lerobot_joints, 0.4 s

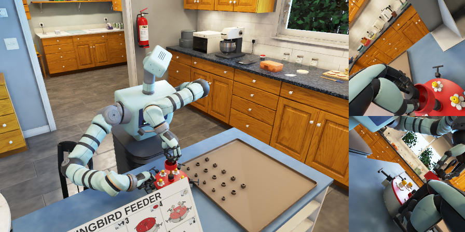R joints 43 61 -14 94 -87 99 82, 485 -231 41, -4 42 -91, -8 90 42, 0, tips 18 37 68, 15 39 104, 5 37 63. L joints 132 14 -87 76 121 -114 147, 501 -137 154, 0 -1 -100, -94 -35 0, 20, tips 13 -23 104, 21 -55 105, 5 -54 105. Torso joints 157. Base. Camera 1172 -576 752, -74 50 -45, 57 82 -1
{"right_j1.pos": 42.5, "right_j2.pos": 60.9, "right_j3.pos": -14.1, "right_j4.pos": 94.0, "right_j5.pos": -86.6, "right_j6.pos": 98.5, "right_j7.pos": 82.4, "right_grip.pos": 0, "right_thumb_x.pos": 17.6, "right_thumb_y.pos": 37.2, "right_thumb_z.pos": 67.5, "right_index_x.pos": 14.9, "right_index_y.pos": 39.0, "right_index_z.pos": 104.2, "right_middle_x.pos": 4.9, "right_middle_y.pos": 36.6, "right_middle_z.pos": 62.9, "left_j1.pos": 132.4, "left_j2.pos": 13.9, "left_j3.pos": -86.5, "left_j4.pos": 76.3, "left_j5.pos": 121.3, "left_j6.pos": -113.6, "left_j7.pos": 146.6, "left_grip.pos": 24, "left_thumb_x.pos": 13.0, "left_thumb_y.pos": -22.6, "left_thumb_z.pos": 104.4, "left_index_x.pos": 20.5, "left_index_y.pos": -55.1, "left_index_z.pos": 105.3, "left_middle_x.pos": 5.3, "left_middle_y.pos": -54.4, "left_middle_z.pos": 105.3, "t1.pos": 157.4, "forward.pos": 0.0, "left.pos": 0.0, "turn_left.pos": 0.0}

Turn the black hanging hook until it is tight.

{"right_j1.pos": 42.7, "right_j2.pos": 61.0, "right_j3.pos": -14.1, "right_j4.pos": 94.1, "right_j5.pos": -86.5, "right_j6.pos": 98.5, "right_j7.pos": 82.6, "right_grip.pos": 0, "right_thumb_x.pos": 18.2, "right_thumb_y.pos": 37.2, "right_thumb_z.pos": 67.2, "right_index_x.pos": 14.7, "right_index_y.pos": 39.4, "right_index_z.pos": 104.8, "right_middle_x.pos": 4.9, "right_middle_y.pos": 36.6, "right_middle_z.pos": 62.8, "left_j1.pos": 123.8, "left_j2.pos": 20.3, "left_j3.pos": -77.2, "left_j4.pos": 86.1, "left_j5.pos": 106.3, "left_j6.pos": -106.4, "left_j7.pos": 124.9, "left_grip.pos": 5, "left_thumb_x.pos": 13.1, "left_thumb_y.pos": -31.5, "left_thumb_z.pos": 102.4, "left_index_x.pos": 19.1, "left_index_y.pos": -50.8, "left_index_z.pos": 103.6, "left_middle_x.pos": 5.3, "left_middle_y.pos": -50.4, "left_middle_z.pos": 104.2, "t1.pos": 156.7, "forward.pos": 0.1, "left.pos": 0.0, "turn_left.pos": 0.0}
